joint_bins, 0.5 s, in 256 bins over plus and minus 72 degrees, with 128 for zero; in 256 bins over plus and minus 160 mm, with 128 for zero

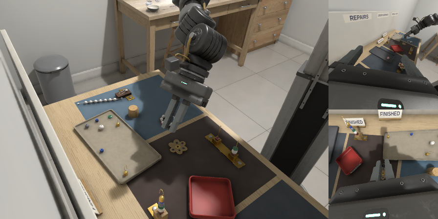R joints 6 35 -35 112 -16 -64 -121, 490 -255 89, 62 4 -79, 6 -100 0, 11. L joints 67 46 -118 64 28 51 -107, 604 259 214, 24 -94 -24, -97 -23 -7, 110. Torso joints 945. Base. Camera 842 -10 507, -61 -46 -65, -63 77 4

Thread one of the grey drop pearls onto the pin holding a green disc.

125 126 101 147 160 118 97 0 128 128 128 128 128 128 128 255 129 128 128 128
